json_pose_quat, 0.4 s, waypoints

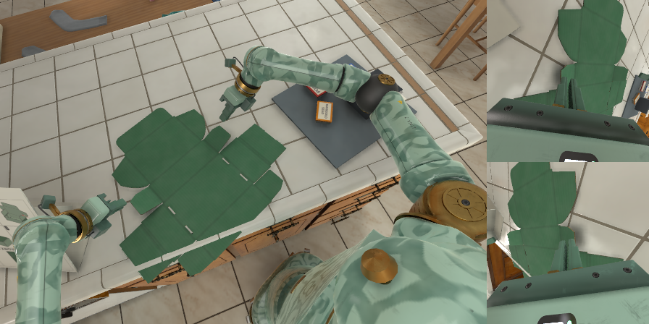R 622 -194 1009, 26 50 -83, 14 -87 -48, 5. L 621 197 1010, 26 -51 -82, -16 -86 48, 5. Base. Camera 236 65 1648, 33 -27 -91, -71 -71 -5
{"right": {"position": [0.622, -0.194, 1.009], "rotation": [0.254, -0.956, -0.032, -0.146], "gripper": 0.005}, "left": {"position": [0.621, 0.197, 1.010], "rotation": [0.260, 0.953, -0.043, 0.146], "gripper": 0.005}, "base": [0.000, 0.000, 0.000]}

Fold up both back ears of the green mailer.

{"right": {"position": [0.622, -0.211, 0.957], "rotation": [0.288, -0.946, -0.035, -0.145], "gripper": 0.000}, "left": {"position": [0.623, 0.213, 0.958], "rotation": [0.294, 0.944, -0.046, 0.145], "gripper": 0.000}}
